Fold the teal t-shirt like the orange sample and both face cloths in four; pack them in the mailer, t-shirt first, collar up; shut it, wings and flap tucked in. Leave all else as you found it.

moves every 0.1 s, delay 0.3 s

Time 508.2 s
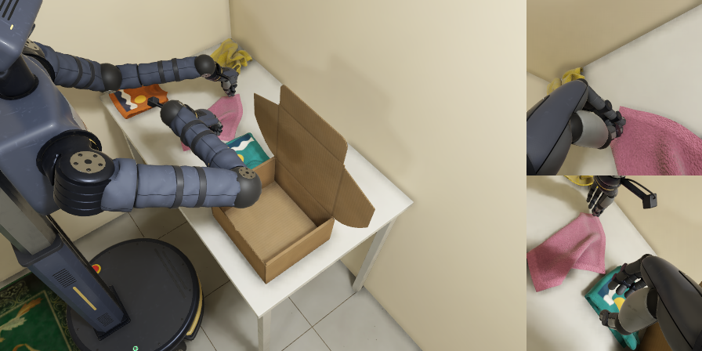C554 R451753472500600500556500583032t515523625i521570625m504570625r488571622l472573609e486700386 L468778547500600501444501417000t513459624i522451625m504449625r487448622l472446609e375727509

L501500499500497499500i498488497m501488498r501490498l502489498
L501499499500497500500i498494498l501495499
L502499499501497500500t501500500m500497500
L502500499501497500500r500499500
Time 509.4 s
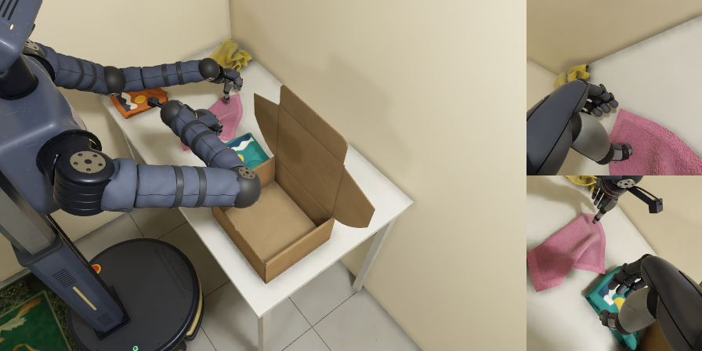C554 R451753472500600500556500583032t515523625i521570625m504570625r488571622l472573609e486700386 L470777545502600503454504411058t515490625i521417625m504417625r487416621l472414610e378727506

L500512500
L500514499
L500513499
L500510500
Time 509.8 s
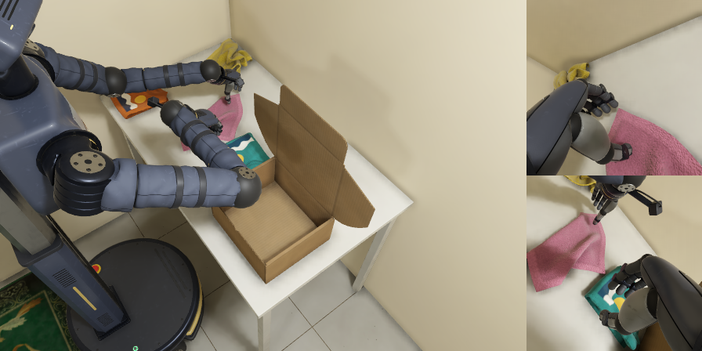C554 R451753472500600500556500583032t515523625i521570625m504570625r488571622l472573609e486700386 L470779546502600503456504410058t515490625i521417625m504417625r487416621l472414610e379727505

L499507501
L500503500
L499502500
hold
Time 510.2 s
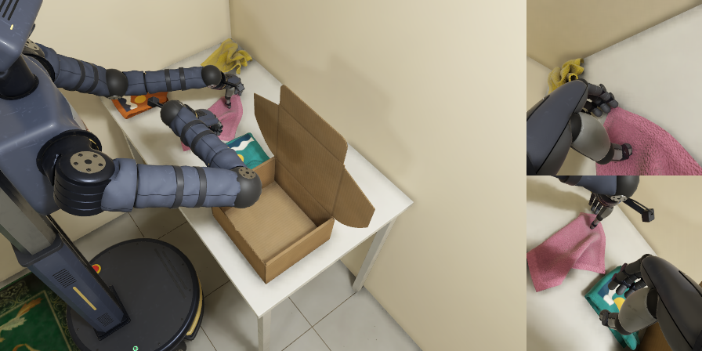C554 R451753472500600500556500583032t515523625i521570625m504570625r488571622l472573609e486700386 L470784545502600503456504410058t515490625i521417625m504417625r487416621l472414610e380728504

hold
Lt500493500i500509500m500508500r500508500l500507500
Lt500489500i500512500m500512500r500512500l500511500
Lt500489500i500512500m500512500r500512500l500510500
Lt501489500i500511500m500511500r500511500l500510500
Lt501489500i500505500m500505500r500505500l500503500
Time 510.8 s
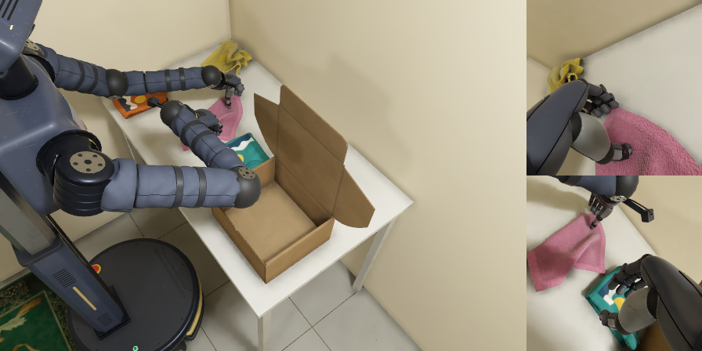C554 R451753472500600500556500583032t515523625i521570625m504570625r488571622l472573609e486700386 L470784545502600503456504410053t515488625i521421625m504421625r487420622l472419610e380728503

Lt501494500i500505500m500504500r500505500l500504500
Lt501495499r500507500l500508499
Lt501491498i499506499m500505499r500508500l500510500
Lt501489497i499507499m500505499r500507500
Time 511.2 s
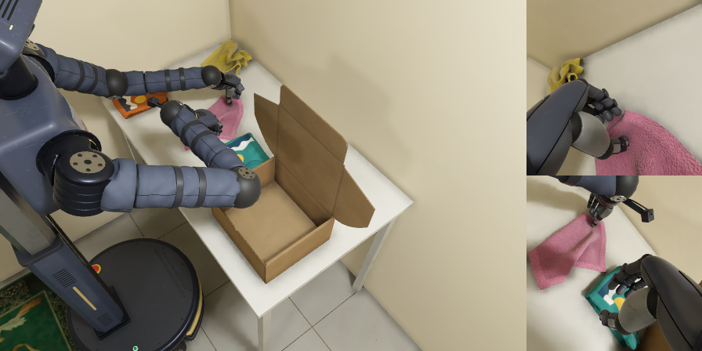C554 R451753471500600500556500583032t515523625i521570625m504570625r488571622l472573609e486700386 L470784545502600503456504410030t515477625i521433625m504433625r487432622l472429610e380728503

Ll501504500
Lm500503500r500503500l500503500
Lt500499500
Lt500502501r500502500l500502500
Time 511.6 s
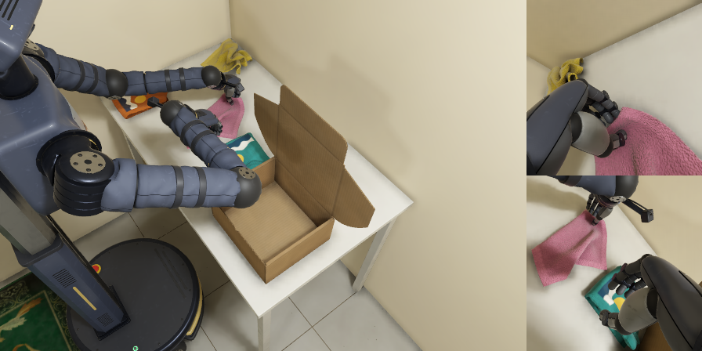C554 R451753472500600500556500583032t515523625i521570625m504570625r488571622l472573609e486700386 L470784545502600503456504410018t515470623i521438625m504437625r487440622l472438610e380728503

Lr500502500l500502500
Lt500503501
Ll500502500
Li501499501r500501500
Lt499503501
hold
Lm500501501r500501500
hold
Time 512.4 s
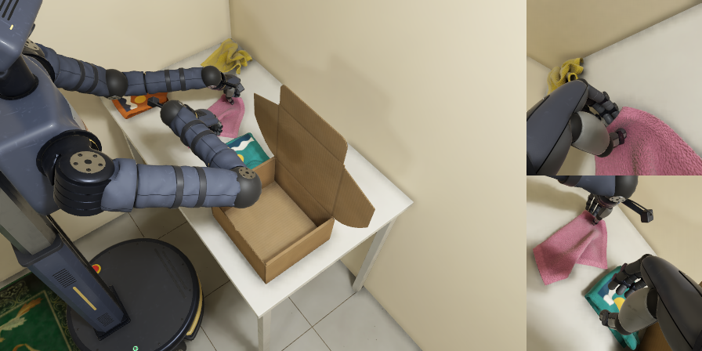C554 R451753472500600500556500583032t515523625i521570625m504570625r488571622l472573609e486700386 L470784545502600503456504410013t516468623i520441624m504440625r487444622l472442610e380728503

Ll500501500
Lt500501501i500501500m500501500r500501500
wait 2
Lt500499500i500501500m500502500r500501500l501501500
Ll501502500
Lt500496499i500503499m500503499r500501500
Lt501491498i499506499m500503499r500501500
Lt501489497i499506498m500503499r500501500
Lr500501500l500501500
Li500504499m500503500r500502500
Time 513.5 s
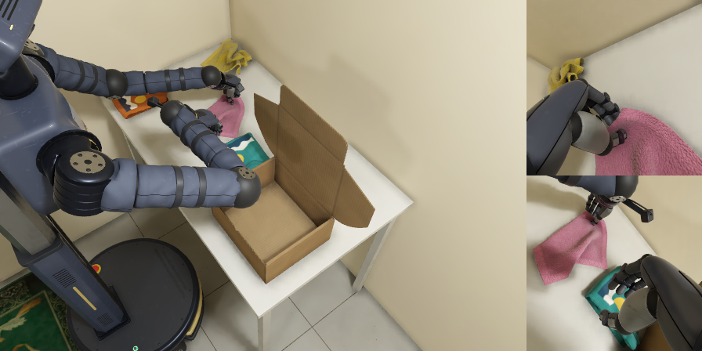C554 R451753472500600500556500583032t515523625i521570625m504570625r488571622l472573609e486700386 L470784545502600503456504410012t515469624i521442625m504443625r487447622l473445610e380728503

Lt501493498
Ll500501500
Lt501492498i500505499r500501500l500502500
Lr500501500
Lm500503499
Lt501491498i499506498r500501500
Lr500501500l500501500
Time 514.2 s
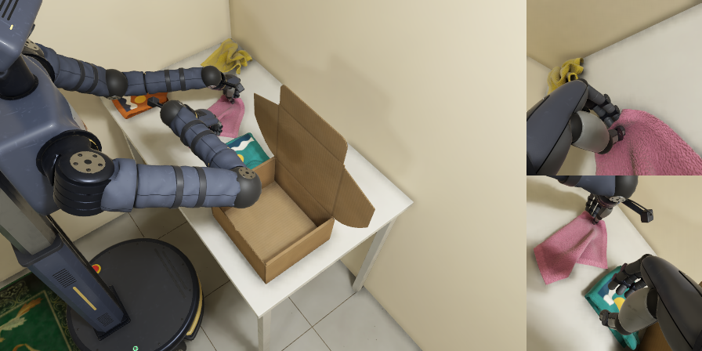C554 R451753472500600500556500583032t515523625i521570625m504570625r488571622l472573609e486700386 L470784545502600503456504410003t515464623i521446625m504446625r487450622l473448610e380728503

Lm501503499
Lt501491497r500502500l500501500
Li500507498m501504499
L500500500
L500497501500501500500t501490497
L499494501500502500500l500501500
L498491502500503500500
L498490502500503500500e494497508
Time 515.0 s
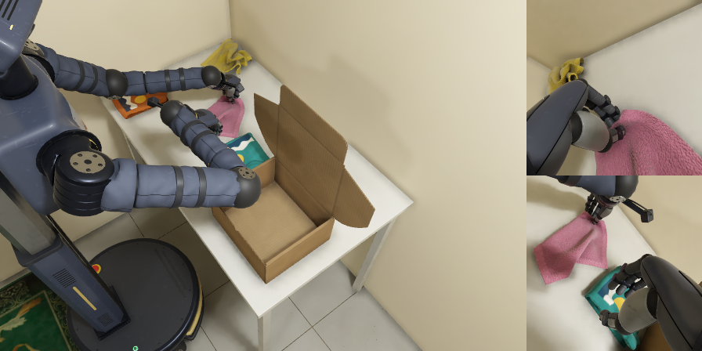C554 R451753472500600500556500583032t515523625i521570625m504570625r488571622l472573609e486700386 L470784545502600503456504410003t516464624i521446626m504447626r487452622l472450610e380728503

L499490501500503500500m500504498e494496508
L499491502500503500500
L498492502
L499494501500501500500
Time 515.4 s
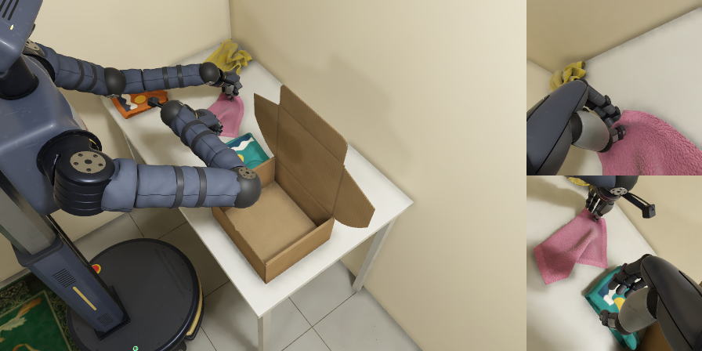C554 R451753472500600500556500583032t515523625i521570625m504570625r488571622l472573609e486700386 L470781546502600503453504412002t516464624i521446626m504447626r487452622l472451610e378728506

hold
L500499500
hold
hold
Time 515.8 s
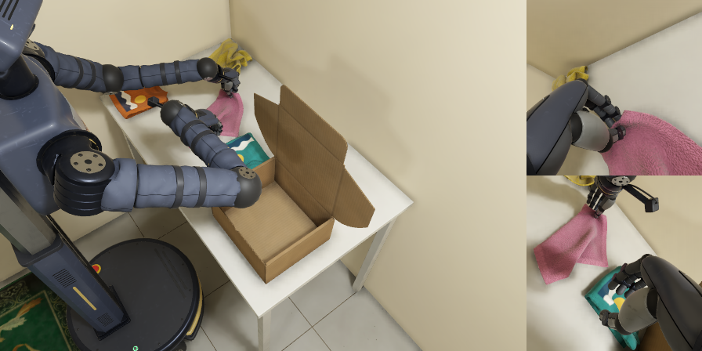C554 R451753472500600500556500583032t515523625i521570625m504570625r488571622l472573609e486700386 L469778547502600503450504414002t516464624i521446626m504447625r487452622l472451610e376727508

R501501502500502500500t500492500i500508500m500508500r500508500l500508500 L496498503499501499500
R501502504500503500500t500488500i500512500m500512500r500512500l501509500 L492496506499501497500
R501502506500504500500 L489495508498501497500
R501502507500504500500l500505500 L488495508498502497500
R502502507500504500500 L487494509498502496500
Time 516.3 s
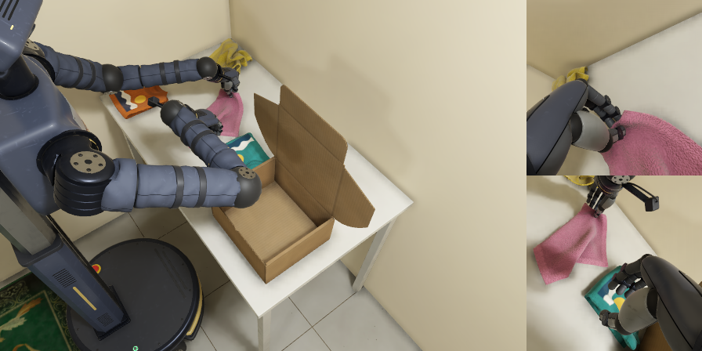C554 R451753472500600500557500582035t515522625i521572625m504572625r488572622l472575609e486701386 L469777547502600503449504414002t516464624i521446626m504447625r487452622l472451610e375727508

R503502507500504500500 L486494509497502496500
R503503508500505500500l500501500 L486494508497502496500
R503503508500506500500 L485496507497502496500
R503503509500506500500 L485497506497502495500
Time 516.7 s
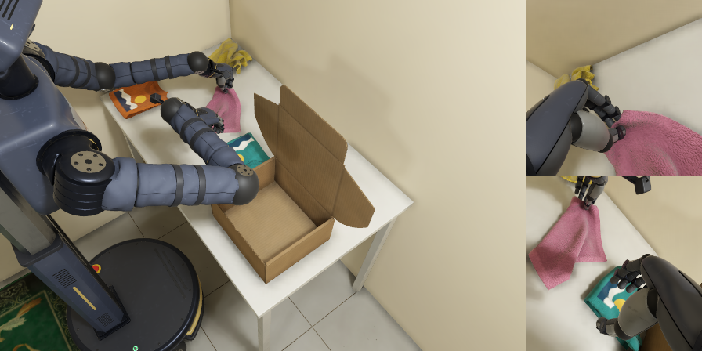C554 R452754475500600500562500579055t515511625i521582625m504582625r488583622l473584609e485702389 L464775551508600500448504415002t516464624i521446626m504447625r487452622l472451610e368727511

R502503509501505500500 L485498504497503495500
R503504509500505499500 L486499502496503495500
R503504509500506499500 L487499501496503495500
R503503510500506500500 L486500500496504496500
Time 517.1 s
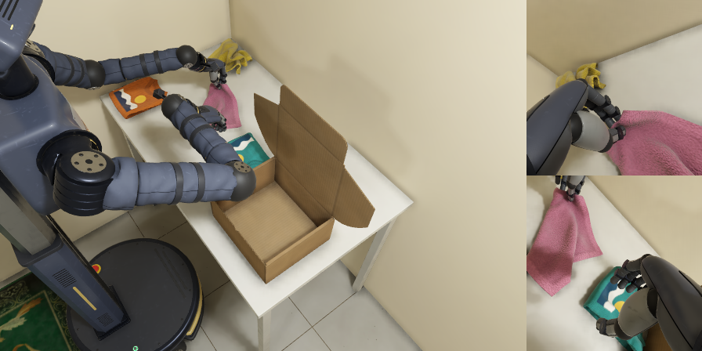C554 R453755478499600500568501573056t515511625i521582625m504582625r488583622l473585609e483703393 L458773554514599496445504416002t516464624i521446626m504447625r487452622l472451610e359727514

R503503510500506500500 L486500499496504496500
R504503509500506500500 L486501499496503495500
R503503509501506500500 L487501499497503495500
R503503509500506500500 L487501498497503496500
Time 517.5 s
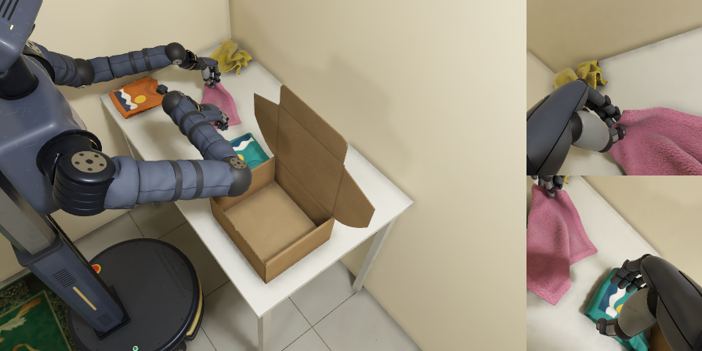C554 R454757483500600500574500568056t515511625i521582625m504582625r488583622l473585609e480705397 L452773554521597489441504419002t516464624i521446626m504448625r487452622l472451610e350727515

R503503508500505500500e495499510 L487501497496503496500
R503503508500505500500 L488501498496503496500
R502503508500505500500 L489502498497503496500
R502503507500504500500 L489502497497503496500
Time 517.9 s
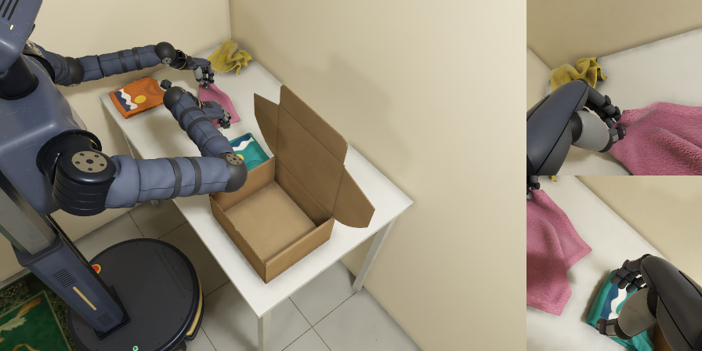C554 R456758487500600500580500560056t515511625i521582625m504582625r488583622l473585609e477706401 L446773553527595483438504422002t516464624i521446626m504448625r487452622l472451610e341726516

R503502506500504500500 L490501496497502497500
R502502505500504500500 L492501496498502497500
R501502504 L494501497499502498500
R501501503501501499500 L496501499499501499500
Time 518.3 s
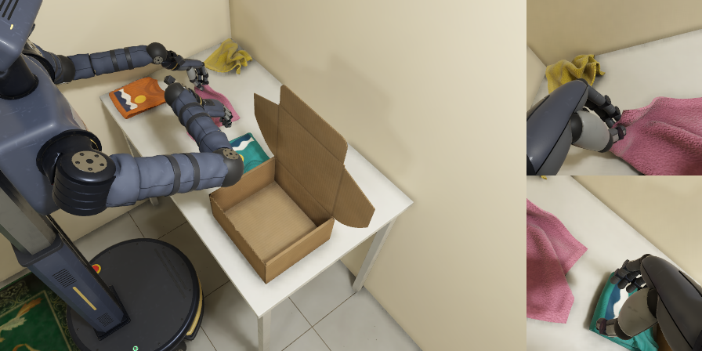C554 R457760490500600500584501555056t515511625i521582625m504582625r488583622l473585609e475706405 L441774552531592477434504425002t516464624i521446626m504448625r487452622l472451610e335724516

hold
R500500500500500500500
hold
hold
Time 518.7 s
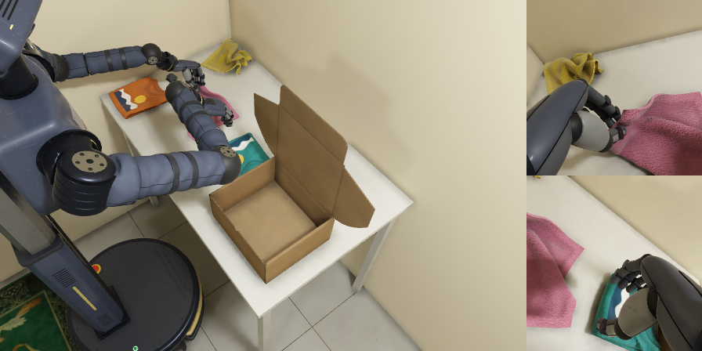C554 R458760492500600500586500551056t515511625i521582625m504582625r488583622l473585609e473707407 L439774550534591475433504426002t516464624i521446626m504448625r487452622l472451610e331723516

hold
R502500505 L500500499500502500500
R505500511501499500500 L500500500499505499500
R507501515501497500500 L500500501499507499500e500490509
R507502517501497500500 L500500501499508499500
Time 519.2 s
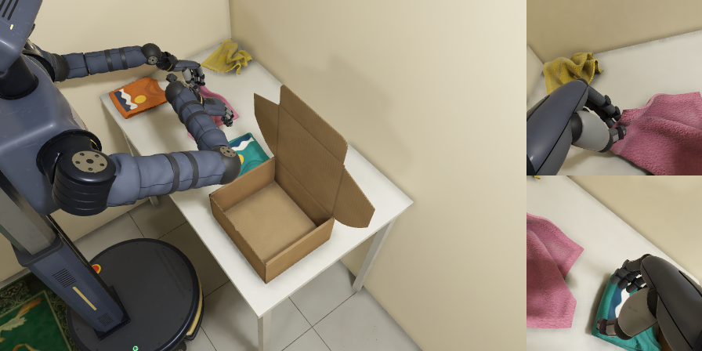C554 R458760492500600500586500551056t515511625i521582625m504582625r488583622l473585609e473707407 L439774550534591474433504426002t516464624i521446626m504448625r487452622l472451610e331723516

R507503518502497500500 L500500501499509499500
R507504519502496500500 L500499500499509499500
R507506519502496500500 L500499501499509499500
R507507519502496501500 L500500500498508499500
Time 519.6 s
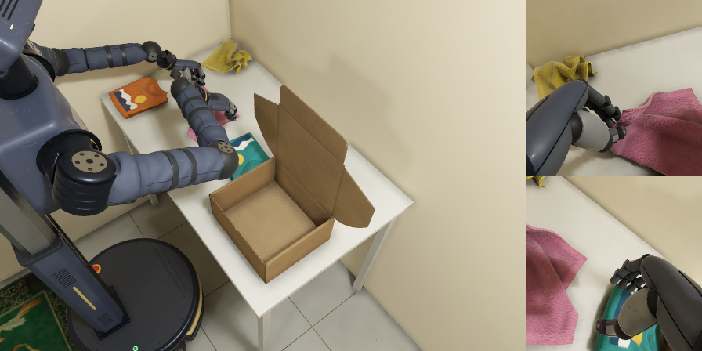C554 R461761499500600501584500554056t515511625i521582625m504582625r488583622l473585609e472706410 L439774550532590469425504434002t517464624i521446626m504448625r487452622l472451610e331720519

R507509518502496501500e495497508 L500501500498507499500
R506509518502496500500 L501500500499506499500
R505510516502496500500
R503511515502496500500 L500499500500501500500
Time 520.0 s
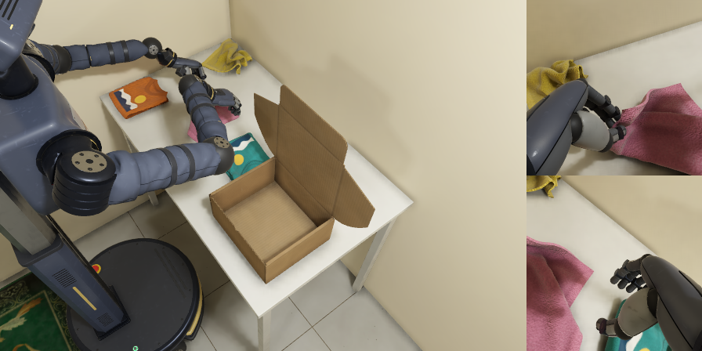C554 R464764508499600504580499559056t515511625i521582625m504582625r488583622l473585609e469706413 L439774550529588464417504444002t517464624i521446626m504448625r487452622l472451610e333719521

R503512514502496500500
R502512513502496500500
R501514511
R499516511
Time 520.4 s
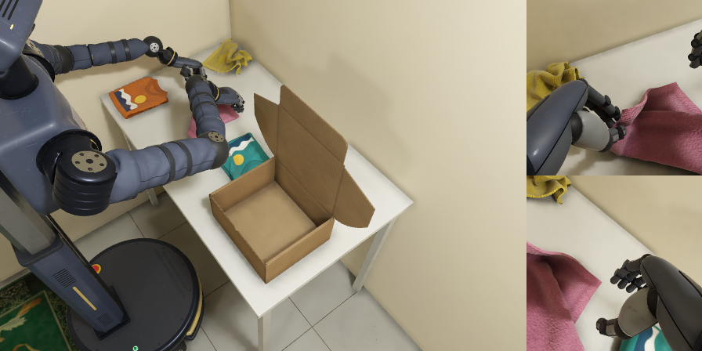C554 R466769515498600506577498564056t515511625i521582625m504582625r488583622l473585609e466705417 L439774550528588462415504447002t517464624i521446626m504448625r487452622l472451610e335719521

R499517510
R500517508
R500517504
R500516501
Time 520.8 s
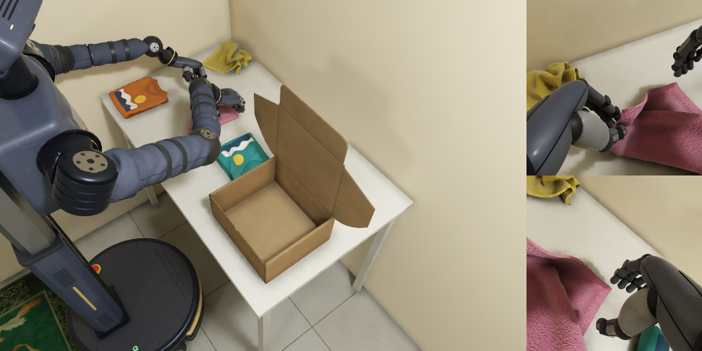C554 R466775520498600507575497566056t515511625i521582625m504582625r488583622l473585609e460707422 L439774550528588462415504447002t517464624i521446626m504448625r487452622l472451610e335719521

R500514500
R499511500
R500506500
hold
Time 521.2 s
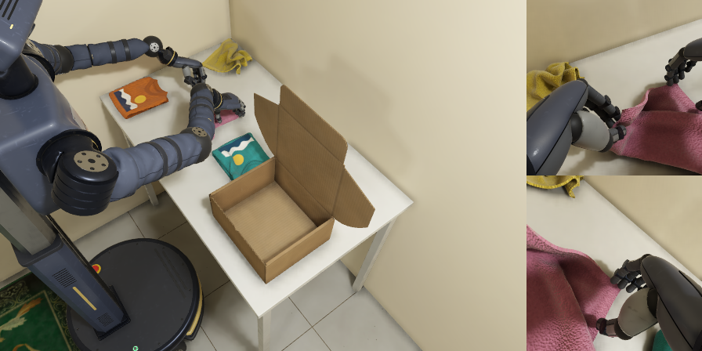C554 R466783522498600507575497566056t515511625i521582625m504582625r488583622l473585609e454709425 L439774551528588462415504447002t517464624i521446626m504448625r487452622l472451610e335719521

hold
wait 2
Rt500505500i500495500m500495500r500495500l500496500
hold
Ri500495500m500495500r500495500l500496500
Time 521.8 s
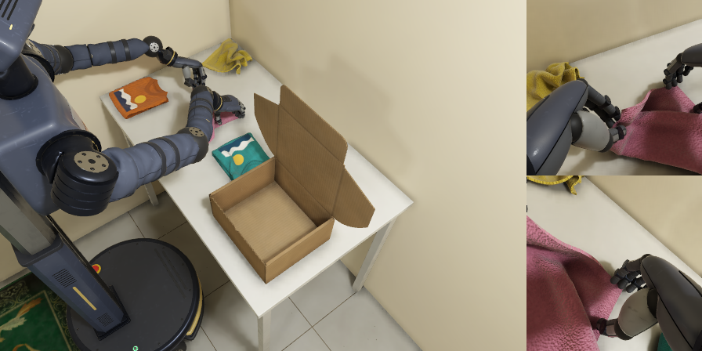C554 R466784522498600507575497566056t515511625i521582625m504582625r488583622l473585609e452710426 L439774550528588462415504447002t517464624i521446626m504448625r487452622l472451610e335719521

Rt500505500i500495500m500495500r500495500l500496500
Rm500495500r500495500l500496500
Rt500505500i500496500m500495500r500495500l500496500
Rt500505500i500496500m500495500r500494500l500496500
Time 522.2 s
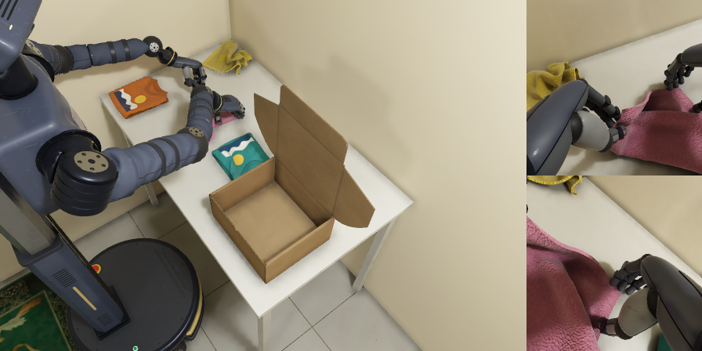C554 R465784522498600507575497566049t515513625i521577625m504577625r488578622l473581609e452710426 L439774550528588462415504447002t517464624i521446626m504448625r487452622l472451610e335719521

Rt500505500i500496500m500495500r500495500l500496500
Rt500506500i500496500m500495500r500494500l500496500
Rt500506500i500496500m500495500r500494500l500496500
Rt500507499i500496500m500495500r500494500l500495500
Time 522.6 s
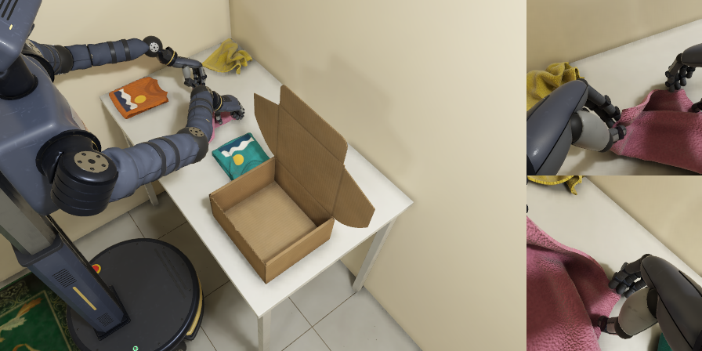C554 R465784522498600507575497566041t515515625i521572625m504571625r488571622l473575609e452710426 L439774550528588462415504447002t517464624i521446626m504448625r487452622l472451610e335719521

Rt500507499i500496500m500495500r500494500l500495500
Rt500506500i500496500m500495500r500494500l500495500
Rt500505500i500496500m500495500r500494500l500495500
R500502499t500505500i500496500m500495500r500494500l500495500
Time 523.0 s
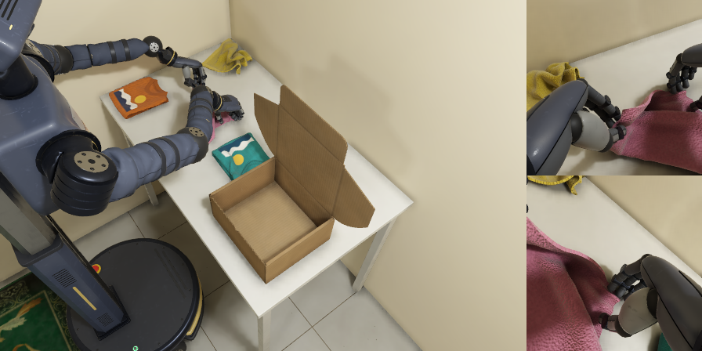C554 R465784522498600507575497566033t515519625i521568625m504566625r488564622l473571609e452710426 L439774550528588462415504447002t517464624i521446626m504448625r487452622l472451610e335719521

Rt500506500i500496500m500495500r500494500l500495500
Rt500506500i500496500m500495500r500494500l500495500
Rt500506500i500496500m500495500r500494500l500494500
Rt500506500i500496500m500495500r500494499l500494500
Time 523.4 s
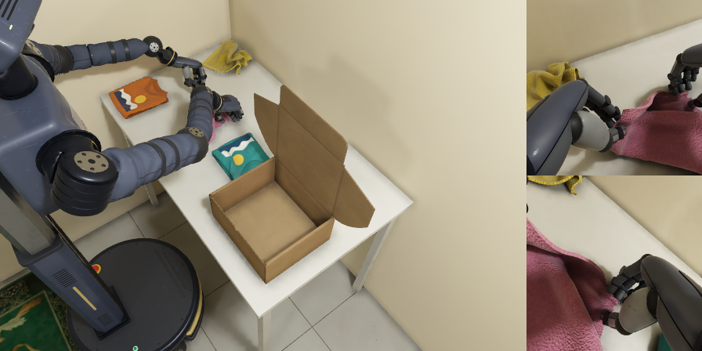C554 R465784522498600507575497566022t515524624i521563625m504560625r488557622l473564609e452710426 L439774550528588462415504447002t517464624i521446626m504448625r487452622l472451610e335719521

Rt500507500i500496500m500495500l500494500
Rt500507500i500495500m500494500l500494500
Rt500508499i500495500m500494499r500499500l500494500
R501503499500500500500t500509499i500495500m500493499l500495500
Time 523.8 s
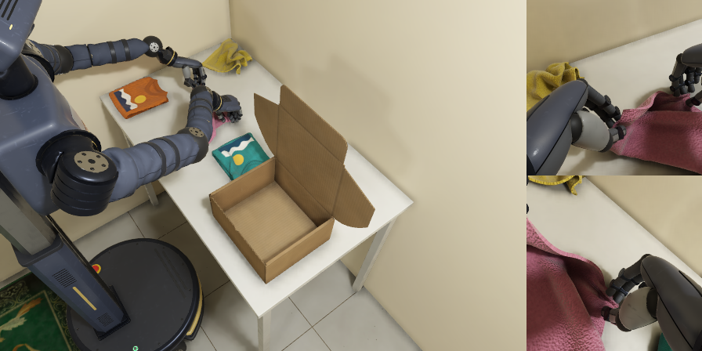C554 R465784522498600507575497566012t515529625i521557625m504554626r488549622l472557609e452710426 L439774550528588462415504447002t517464624i521446626m504448625r487452622l472451610e335719521

Rt499504499i500494499m500498499
Ri500494499
Rt499508498i500497499m501497499
Rt500512497i500496498m501495498
